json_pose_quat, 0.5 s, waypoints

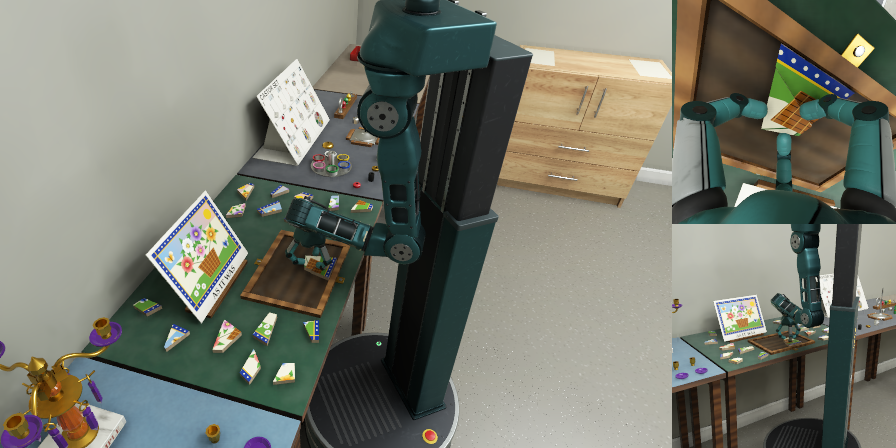R 187 -174 19, -2 -1 -100, 61 79 -2, 41, tips 0 -29 138, 24 14 137, -24 14 137. Base. Camera 501 784 952, -29 -73 -62, -93 36 2
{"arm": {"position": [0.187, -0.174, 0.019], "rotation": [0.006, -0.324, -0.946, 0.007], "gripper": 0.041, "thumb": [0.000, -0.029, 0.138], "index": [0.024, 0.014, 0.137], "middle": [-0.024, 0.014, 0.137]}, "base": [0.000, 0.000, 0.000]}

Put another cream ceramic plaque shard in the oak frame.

{"arm": {"position": [0.186, -0.173, 0.019], "gripper": 0.046, "thumb": [0.000, -0.033, 0.138], "index": [0.027, 0.016, 0.137], "middle": [-0.028, 0.016, 0.137]}}
